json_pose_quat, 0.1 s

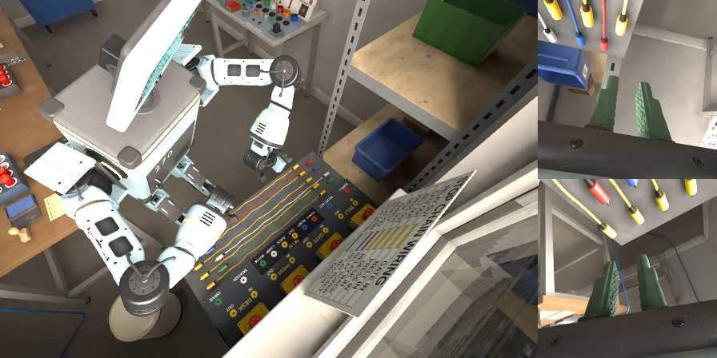R 288 -192 120, -33 -50 -80, 75 -66 10, 20. L 433 265 105, 30 70 -64, -91 41 1, 20. Base. Camera 645 -311 983, -23 44 -87, 90 44 -1
{"right": {"position": [0.288, -0.192, 0.120], "rotation": [0.173, 0.870, 0.376, -0.266], "gripper": 0.020}, "left": {"position": [0.433, 0.265, 0.105], "rotation": [0.351, -0.492, 0.761, 0.235], "gripper": 0.020}, "base": [0.000, 0.000, 0.000]}

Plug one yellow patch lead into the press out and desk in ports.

{"right": {"position": [0.268, -0.193, 0.089], "rotation": [0.199, 0.828, 0.427, -0.304]}, "left": {"position": [0.439, 0.262, 0.079], "rotation": [0.351, -0.491, 0.762, 0.234]}}
